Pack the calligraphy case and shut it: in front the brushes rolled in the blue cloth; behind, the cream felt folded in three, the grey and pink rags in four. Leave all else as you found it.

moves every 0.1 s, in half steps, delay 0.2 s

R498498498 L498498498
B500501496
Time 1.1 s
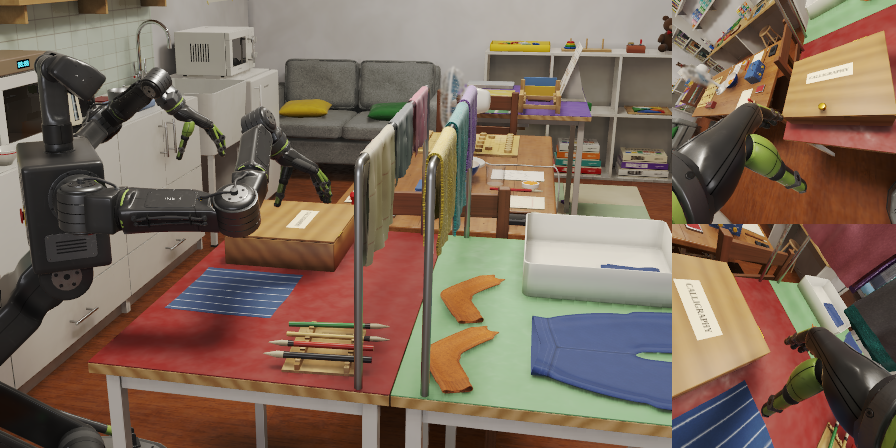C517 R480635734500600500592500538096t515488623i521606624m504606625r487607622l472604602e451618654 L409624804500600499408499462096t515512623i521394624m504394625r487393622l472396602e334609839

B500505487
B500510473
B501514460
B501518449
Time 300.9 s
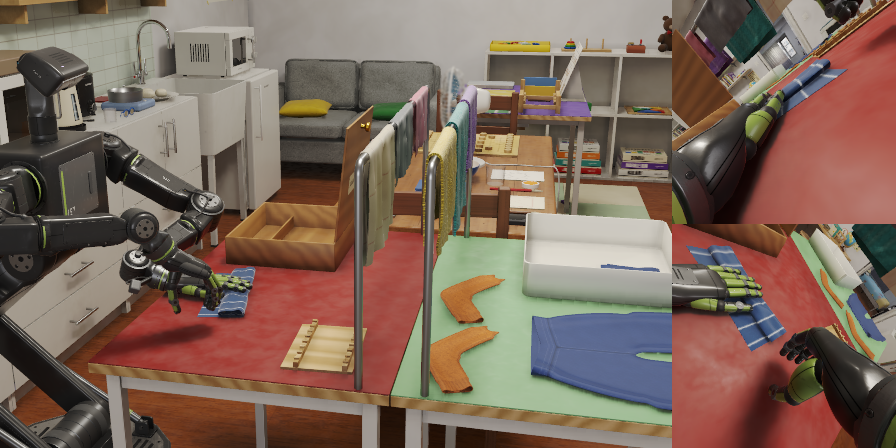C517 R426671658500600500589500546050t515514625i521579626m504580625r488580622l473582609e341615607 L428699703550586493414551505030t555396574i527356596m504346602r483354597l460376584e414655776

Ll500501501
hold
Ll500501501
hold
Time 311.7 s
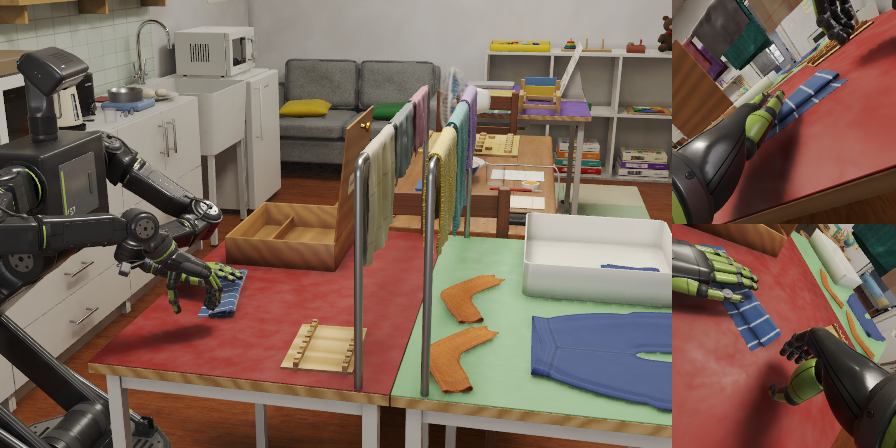C517 R426671658500600500589500546050t515514625i521579626m504580625r488580622l473582609e341615607 L424692706546588487414548517029t555396574i527357597m504347602r482355598l460377585e412662788

L528504492498516500500
L522506491498516500500
L515510496500512500500
L506514499500508500500e503494509
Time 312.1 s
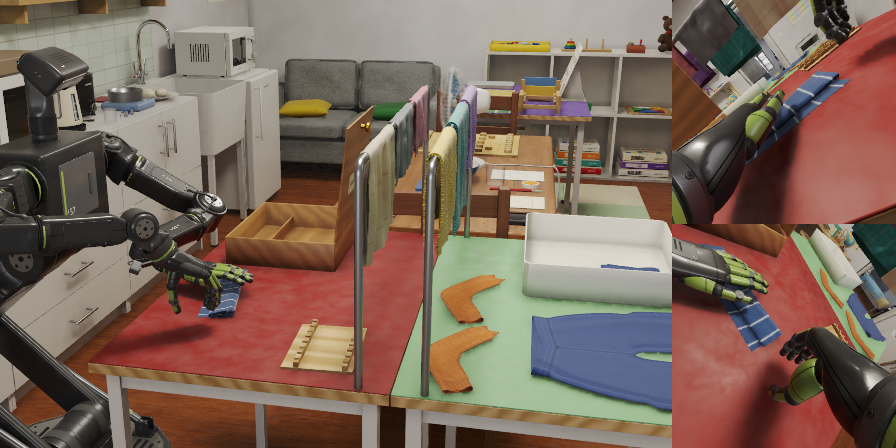C517 R426671658500600500589500546050t515514625i521579626m504580625r488580622l473582609e341615607 L431693704544588481417548528029t555396574i527357597m504347602r482355598l460377585e413659793

L502516500e501498504
L500514502
L498510502
L500504502
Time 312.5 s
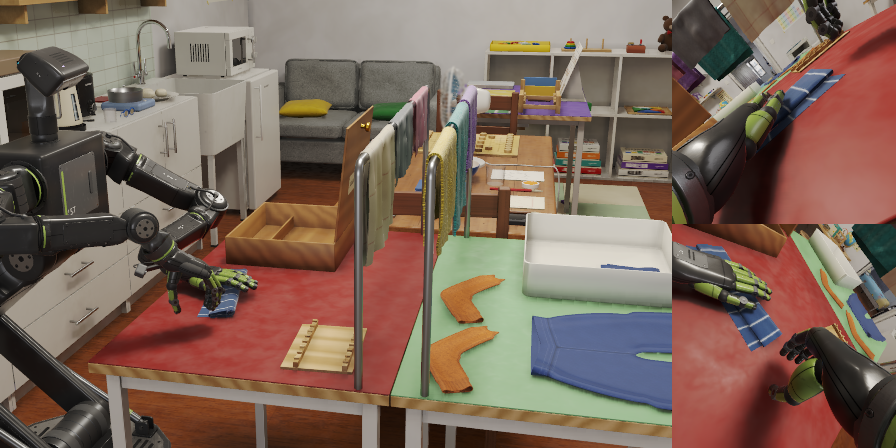C517 R426671658500600500589500546050t515514625i521579626m504580625r488580622l473582609e341615607 L432696704543588479417547531029t555396574i527357597m504347602r482355598l460377585e413659794

hold
hold
hold
hold
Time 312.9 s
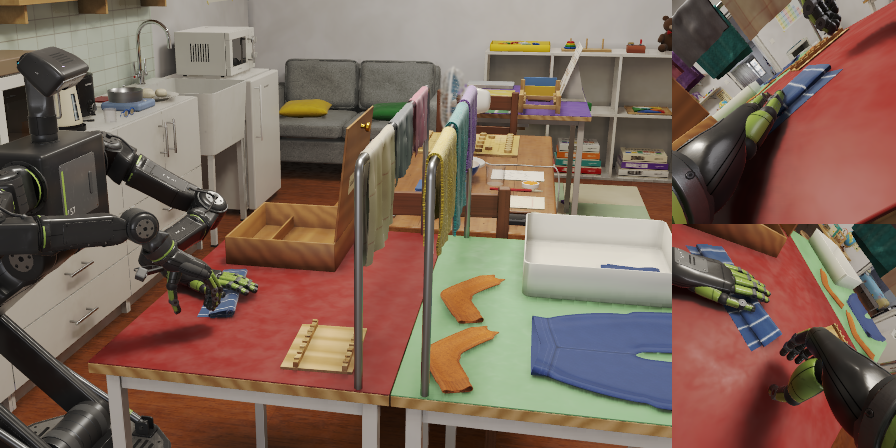C517 R426671658500600500589500546050t515514625i521579626m504580625r488580622l473582609e341615607 L432698704543588479417548531029t555396574i527357597m504347602r482355598l460377585e413659795

L498500502
hold
L498502502
L500502502
L500504502
hold
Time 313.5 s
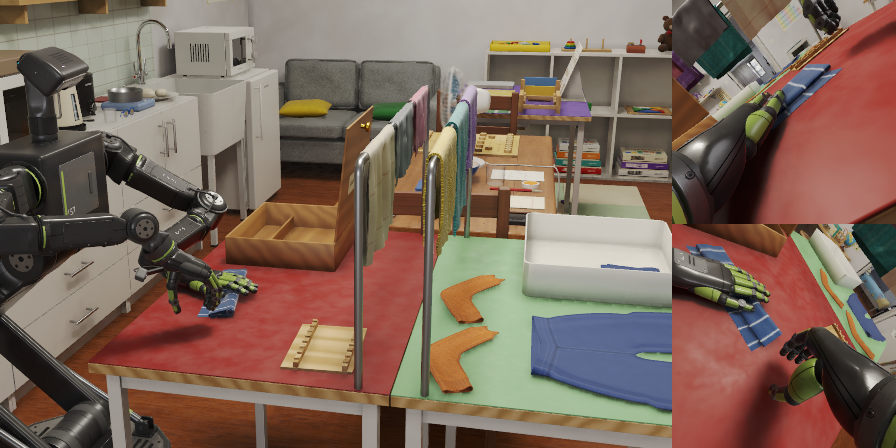C517 R426671658500600500589500546050t515514625i521579626m504580625r488580622l473582609e341615607 L431698704543588479418548530029t555396574i527357597m504347602r482355598l460377585e413660795

hold
L495502503t499500501
L491502503t500500501
L488502502
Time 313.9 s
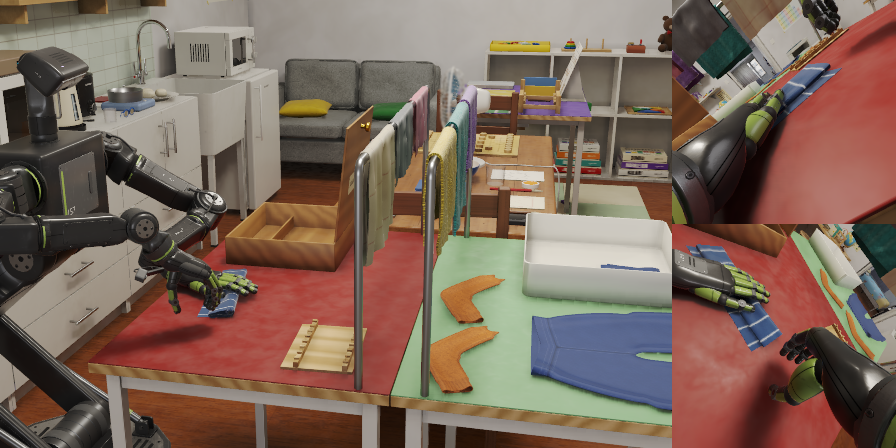C517 R426671658500600500589500546050t515514625i521579626m504580625r488580622l473582609e341615607 L431698704543588479418548530029t555396573i527357597m504347602r482355598l460377585e413660795

L485502504t500501502
L483502503t501501502
L485502504
L486502502t501502502
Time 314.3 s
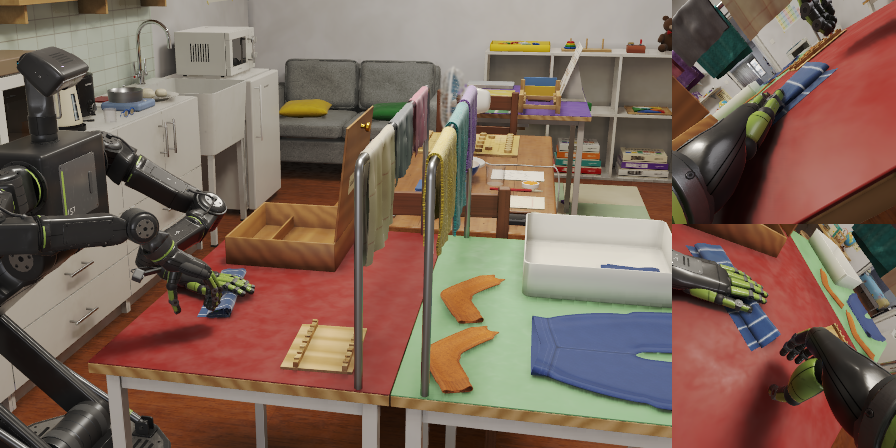C517 R426671658500600500589500546050t515514625i521579626m504580625r488580622l473582609e341615607 L428698704543588479418548530029t556396574i527357597m504347602r482355598l460377585e412661794

L486502502t497500502
L483502503t495499502
L483502503
L484502501t501501502
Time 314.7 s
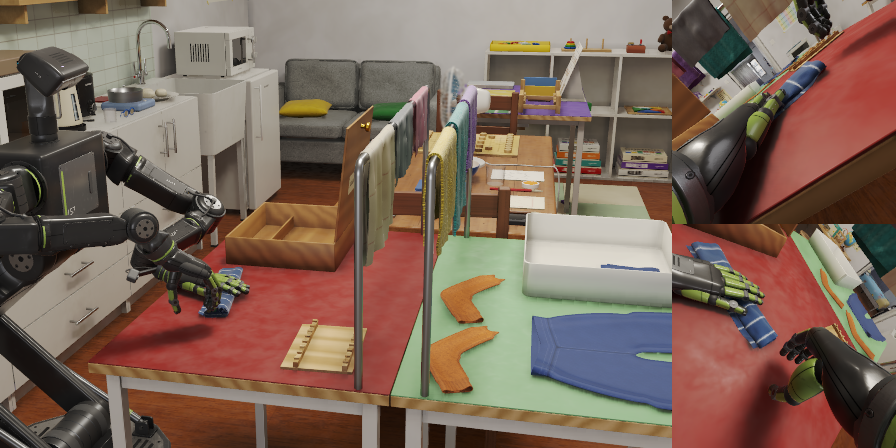C517 R426671658500600500589500546050t515514625i521579626m504580625r488580622l473582609e341615607 L426698704543588479418548530029t556396574i527357597m504347602r482355598l460377585e411662793

L486502502t501501502
L485502504
L483504503t501502502
L483502503t502502502l499500501
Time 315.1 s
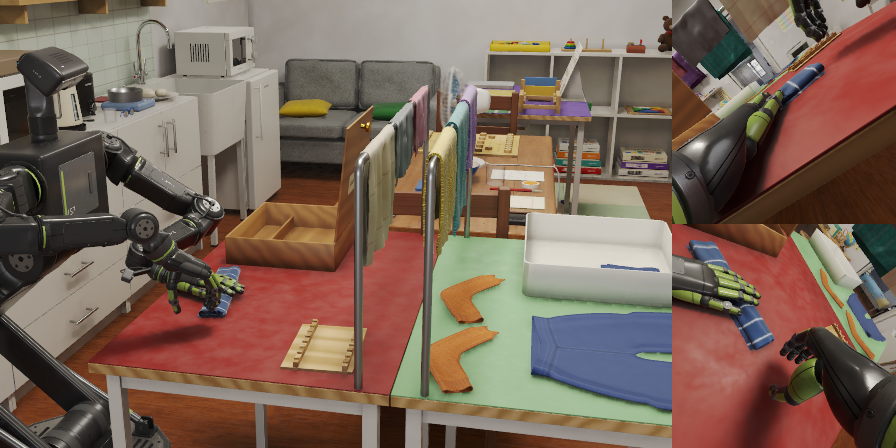C517 R426671658500600500589500546050t515514625i521579626m504580625r488580622l473582609e341615607 L423698704543588479418548530029t554396575i527357596m504347602r482355598l460377584e411664793

L485502504t502501501i500500501
L486502502t501500499l500502503
L484502501t499499498l500502503
L483502503t501500499i500502503
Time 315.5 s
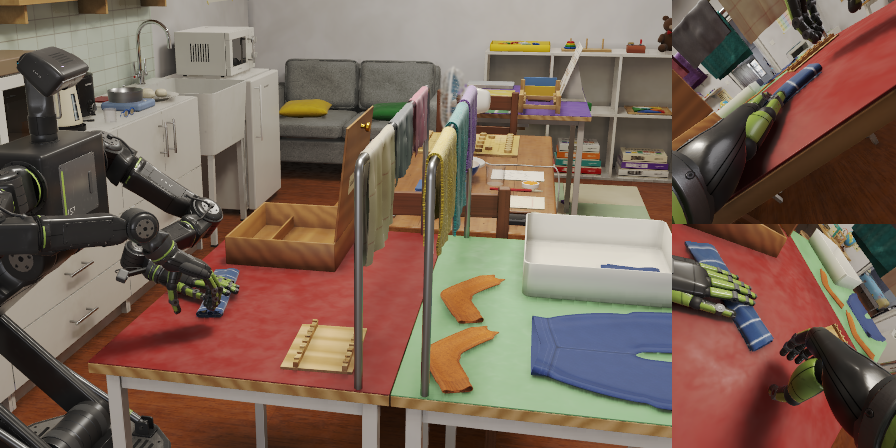C517 R426671658500600500589500546050t515514625i521579626m504580625r488580622l473582609e341615607 L420698704544588479418548530031t557397576i527355595m504347602r482355597l460375583e410665792

L483504503t498499499
L484504501t499499500
L484502501
L488502502i500503504l500503503
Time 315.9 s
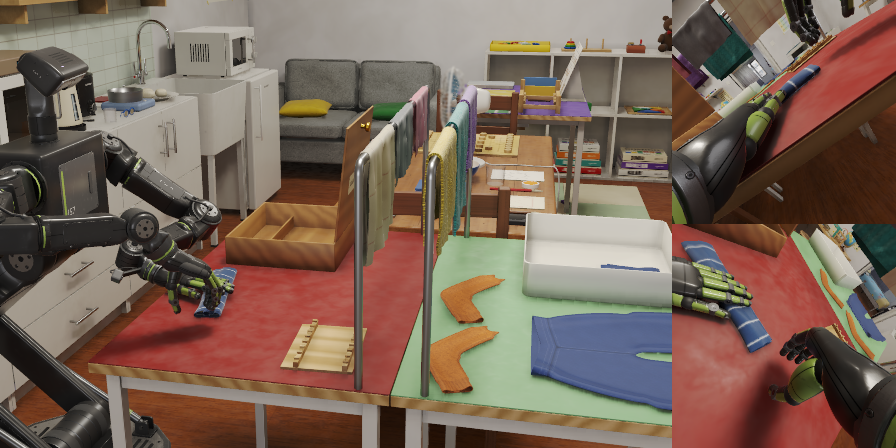C517 R426671658500600500589500546050t515514625i521579626m504580625r488580622l473582609e341615607 L417698704544587479418549530031t556396575i527355595m504347602r482355597l460375583e409666791

hold
Lt501500500i500503503l500503503
L498504502l501504504
hold
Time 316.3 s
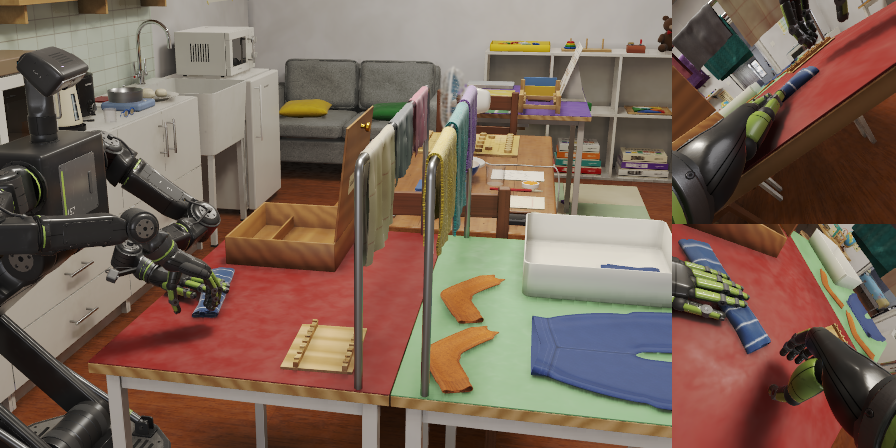C517 R426671658500600500589500546050t515514625i521579626m504580625r488580622l473582609e341615607 L415698704544587479418549530030t556396575i527356596m504347602r482355597l460376584e408667790

Li500503502l501504504
Lt499499500
hold
hold
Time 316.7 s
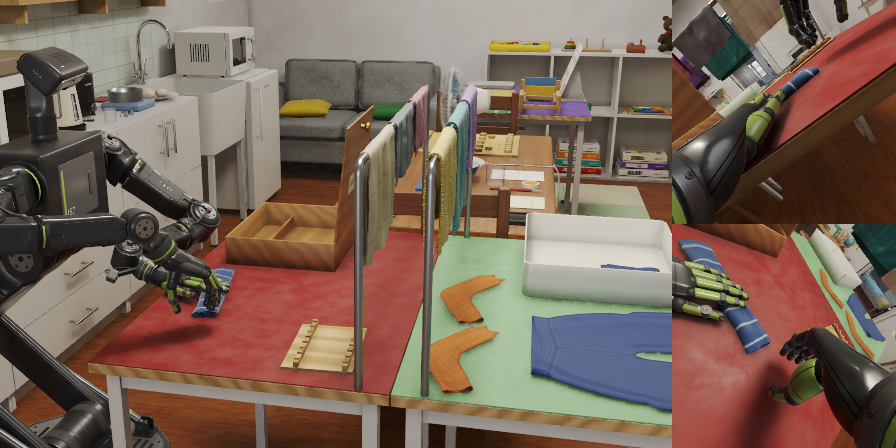C517 R426671658500600500589500546050t515514625i521579626m504580625r488580622l473582609e341615607 L415698704544587479418549530030t557397575i527357597m504347602r482355597l460377585e408667790

Li500502503
L495504503l500503504
L489504502
L486504502i500502502
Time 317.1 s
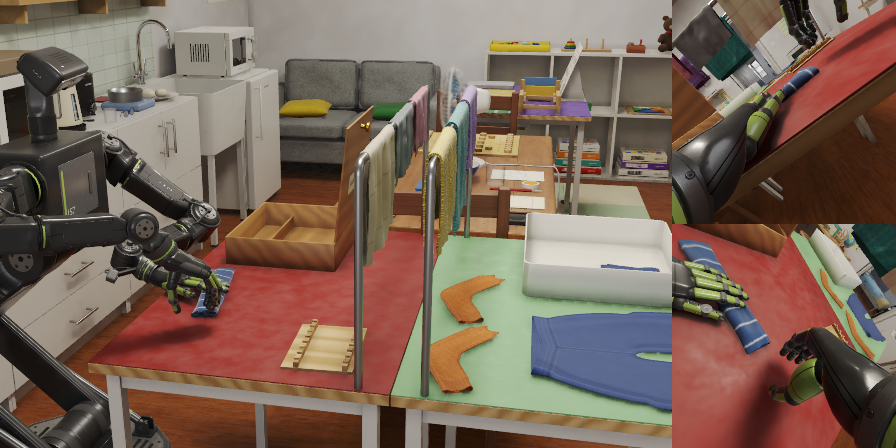C517 R426671658500600500589500546050t515514625i521579626m504580625r488580622l473582609e341615607 L415698704544587479418549530029t556396574i527357597m504347602r482355597l460377585e408667790

L483504503
L483504503
L483504503i500502503l500504505
L484504501
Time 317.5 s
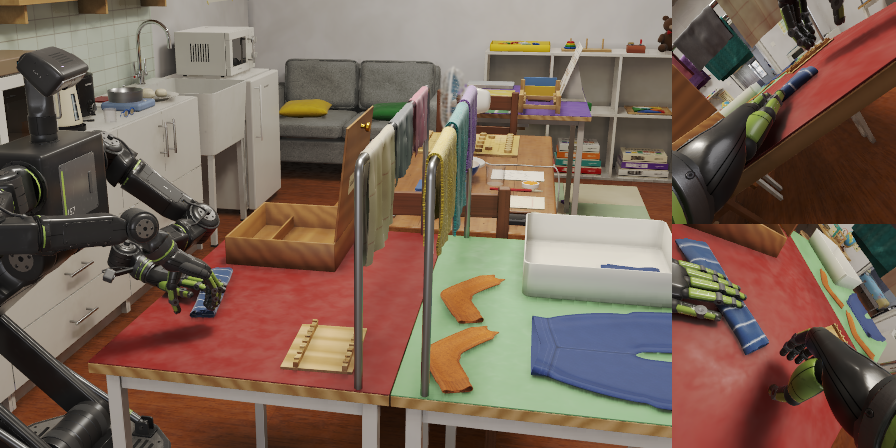C517 R426671658500600500589500546050t515514625i521579626m504580625r488580622l473582609e341615607 L412698704544587479418549530029t556396574i527356596m504347602r482355597l460377585e408668789

L484502501l501505505
L486502502
L486504502
L485504504
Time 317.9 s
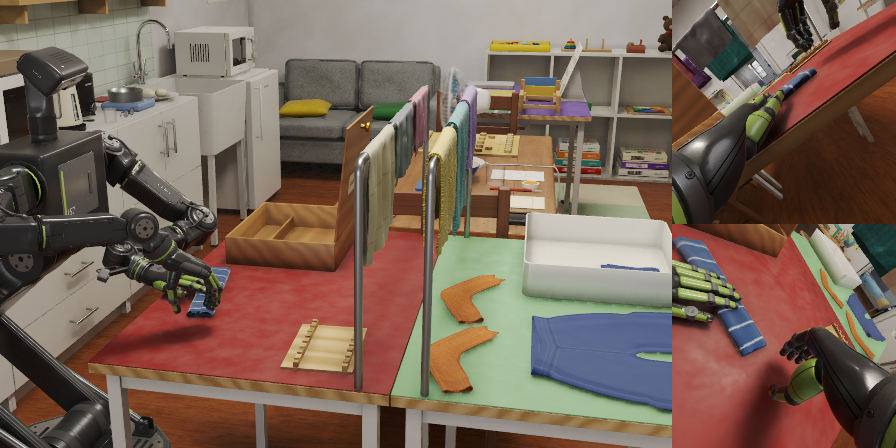C517 R426671658500600500589500546050t515514625i521579626m504580625r488580622l473582609e341615607 L409697704544587479418549530029t556396574i527357598m504347602r482355597l460377586e407669788

L485502504
L486502502l500502502
L486502502
L485502504i500501500
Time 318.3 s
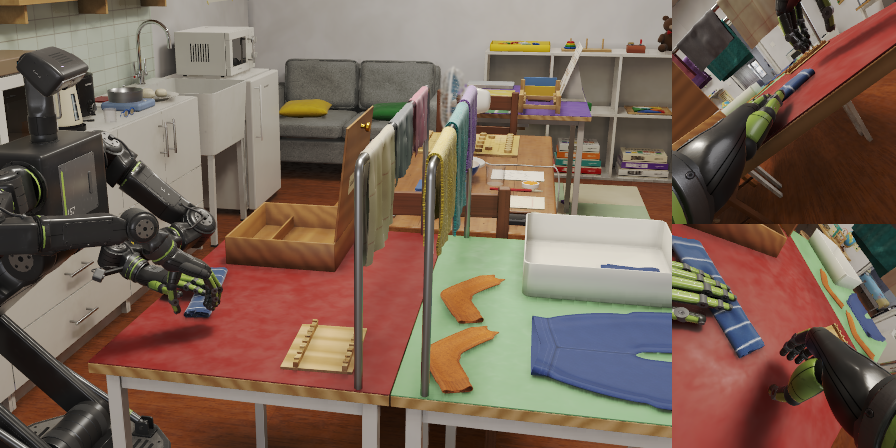C517 R426671658500600500589500546050t515514625i521579626m504580625r488580622l473582609e341615607 L406697704544587479418549531029t556396574i527358598m504347602r482354597l461378586e405670787

L483502503i500500499r500501501
L484502501l499501502
L486502502i500499499r500502501l499501501
L485502504
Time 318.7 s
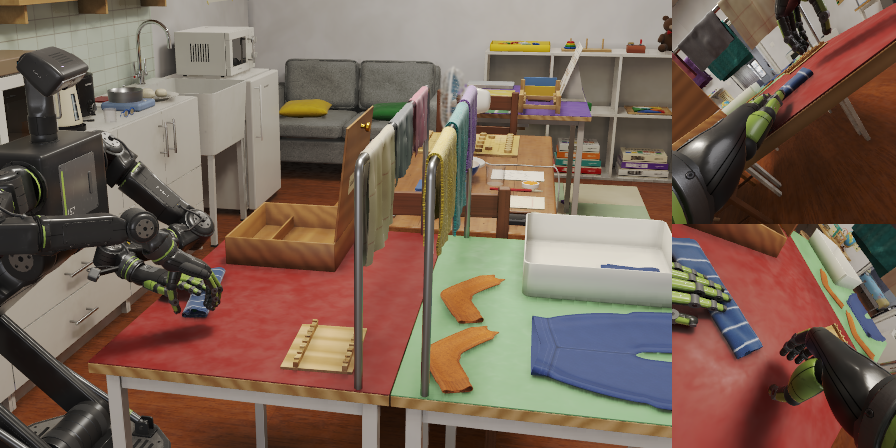C517 R426671658500600500589500546050t515514625i521579626m504580625r488580622l473582609e341615607 L404697704544587479418548531029t556396574i527358598m504346601r482354597l461378586e404672786

L485502504
L486502502i500499500l500503502
L486502502r500501501l499500499
L488502502r500500501l500500499
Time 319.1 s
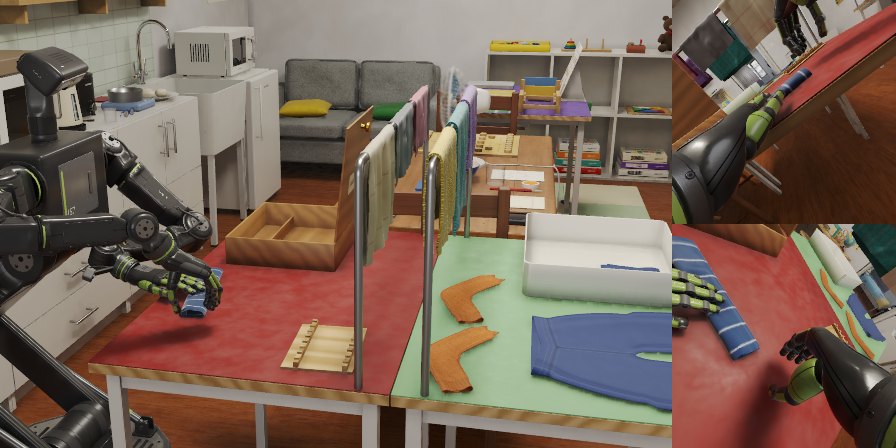C517 R426671658500600500589500546050t515514625i521579626m504580625r488580622l473582609e341615607 L400697705544587479418548531030t556396574i527357597m504347602r482356597l460379587e403673785

hold
Lr500499500l500499498
Ll500500497
Ll500500498
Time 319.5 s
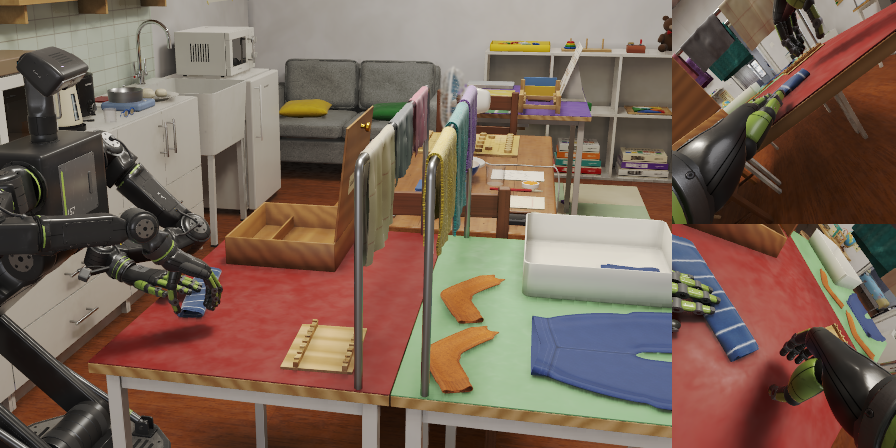C517 R426671658500600500589500546050t515514625i521579626m504580625r488580622l473582609e341615607 L399697705544587479418548531030t556396574i527356597m504347602r482355598l460378587e402673784

Ll500499495
Ll500499497
Lr500501501l500500501
hold
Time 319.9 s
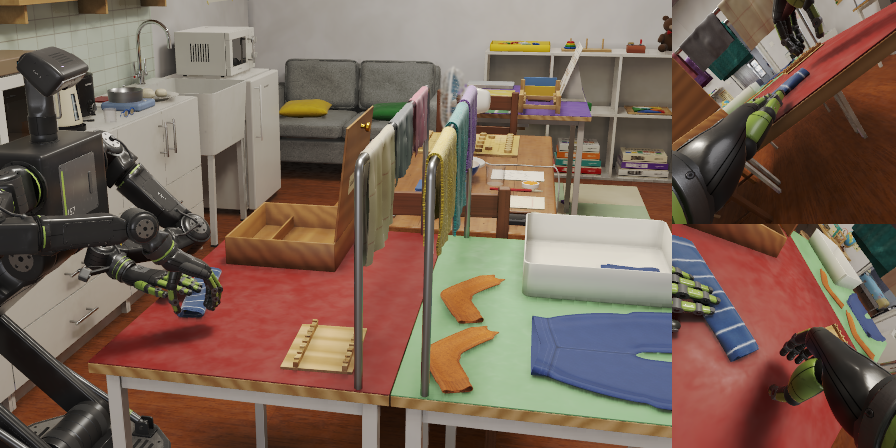C517 R426671658500600500589500546050t515514625i521579626m504580625r488580622l473582609e341615607 L399698705543588479418548531030t556396574i527356597m504347601r482354597l460377583e402673784

Li500500499r500502501
Li500500499l500501502
Li500500499l500500501
Li500500499
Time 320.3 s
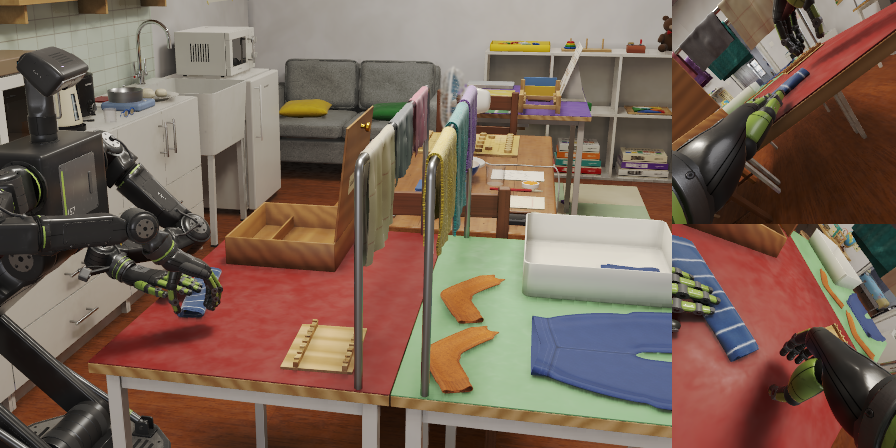C517 R426671658500600500589500546050t515514625i521579626m504580625r488580622l473582609e341615607 L399697705543588479418548530030t556396574i527357598m504347601r482355597l460378585e402673784

Li500500499
Li500500498
Li500501498r500501502
Li500500497
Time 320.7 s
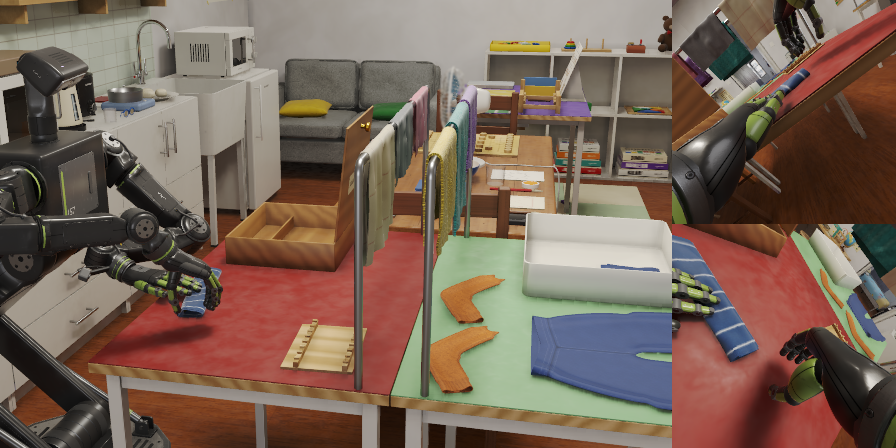C517 R426671658500600500589500546050t515514625i521579626m504580625r488580622l473582609e341615607 L399697705543588479418548530029t556396574i527357598m504347602r482355597l460377585e402673784

Li500498494
Li500498496
Li500500501
hold
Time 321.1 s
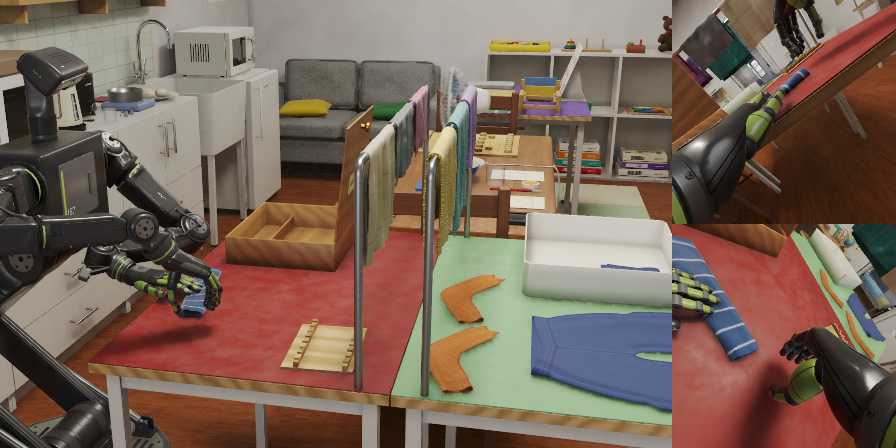C517 R426671658500600500589500546050t515514625i521579626m504580625r488580622l473582609e341615607 L399697705543588479418548531030t556396574i527356594m504347602r482355597l460377585e402673784

Li500502504
Li500502503
Li500501502
Li500499500
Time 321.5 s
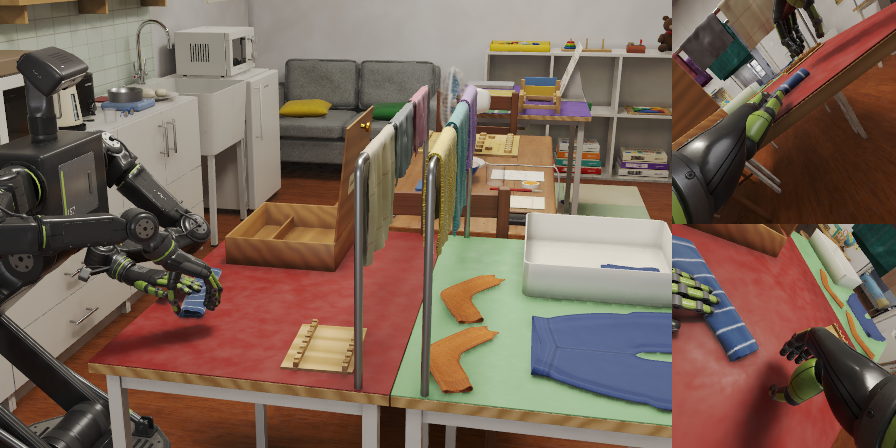C517 R426671658500600500589500546050t515514625i521579626m504580625r488580622l473582609e341615607 L399697705543588479418548531029t556396574i527357597m504347602r482355597l460377585e402673784

Lr500502502
hold
hold
hold
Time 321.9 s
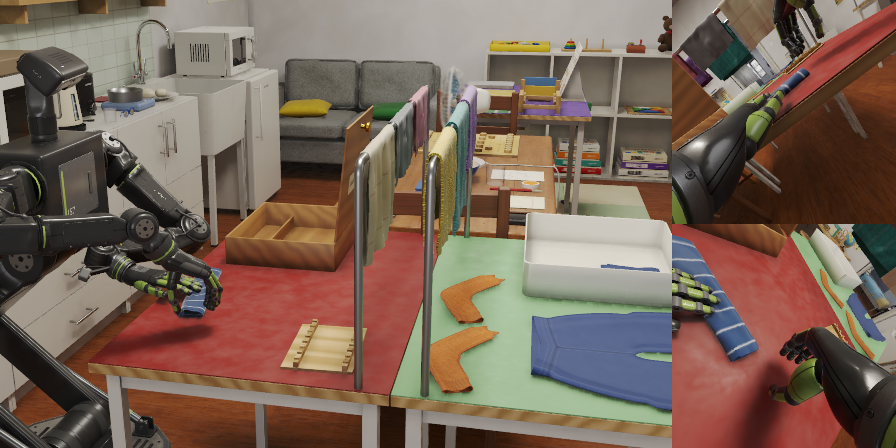C517 R426671658500600500589500546050t515514625i521579626m504580625r488580622l473582609e341615607 L399697705543588479418548531030t556396574i527356597m504347602r482355597l460377585e402673784

hold
L502490500
L504478501r500502503e498502502
L506470501r500501501e495506503
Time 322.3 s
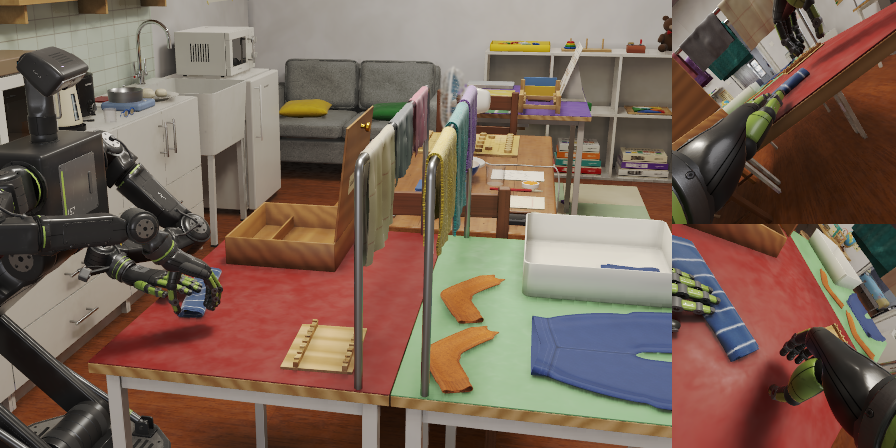C517 R426671658500600500589500546050t515514625i521579626m504580625r488580622l473582609e341615607 L399697705543588479418548531030t556396574i527356597m504347602r482356598l460377585e403673784

L506472501r500499499e496506501
L506472501e496504499
L504472501e496504499
L502482500e496502497
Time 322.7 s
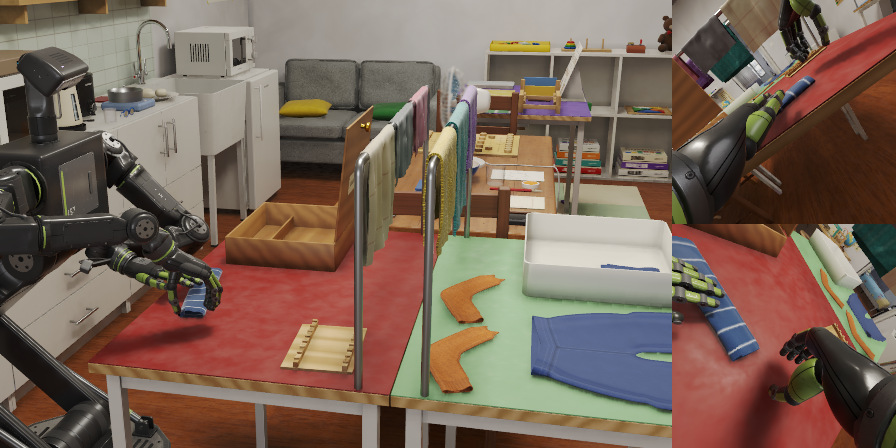C517 R426671658500600500589500546050t515514625i521579626m504580625r488580622l473582609e341615607 L401690704543588479418548531030t556396574i527356597m504347602r482356598l460377585e402674784

hold
hold
hold
hold
L502498500
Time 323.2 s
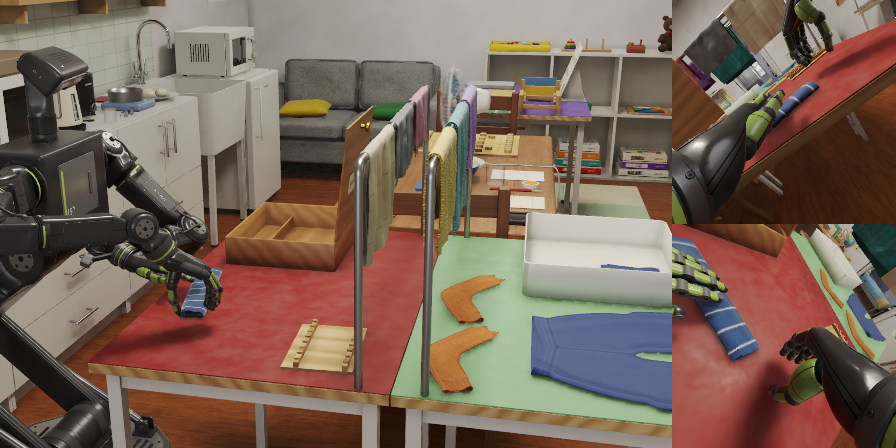C517 R426671658500600500589500546050t515514625i521579626m504580625r488580622l473582609e341615607 L401689704543588479418548531030t556396574i527356597m504347602r482356598l460377585e401675784

L507500497502502502500e515486496
L513500492503504505500e526472492
L520498489505504507500e532462489
L524498488507502509500e537452486
L529496486506500511500e541440482
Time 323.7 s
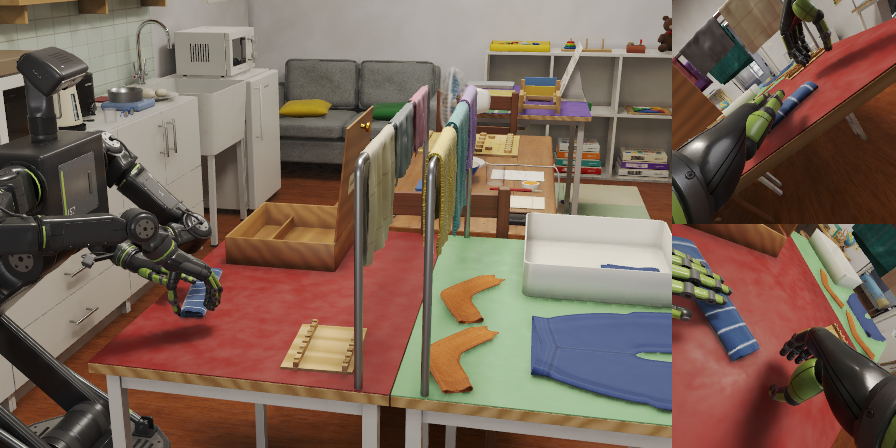C517 R426671658500600500589500546050t515514625i521579626m504580625r488580622l473582609e341615607 L404689702540590480417544534030t556396574i527356597m504347602r482356598l460377585e406670783

L530492489508500513500e543430483
L534486491510498516500e543422483
L535480496509494518500e541412484
L535472499507488517500e537404484
